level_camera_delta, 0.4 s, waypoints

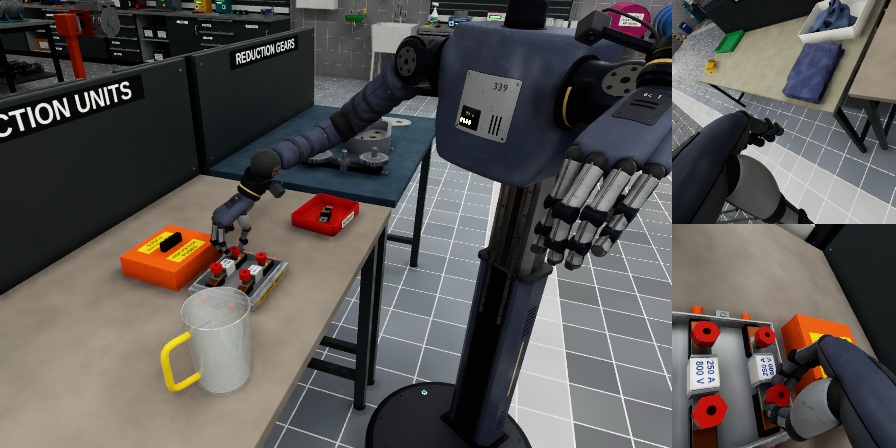R -238 598 962, 1 100 -1, -84 0 -54, 19, tips 15 28 124, 25 62 125, 7 63 125, -10 42 56, -22 42 51. L 244 212 392, 0 100 0, 82 0 58, 96, tips 15 12 123, 21 -106 124, 4 -106 125, -13 -107 122, -28 -104 102. Base. Camera 659, 1 48 88, 100 -2 0

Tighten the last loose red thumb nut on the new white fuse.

R501500500500561501485t506530488i496485495m498484493r500499501l500500500 L501501500500500500500 B500500500
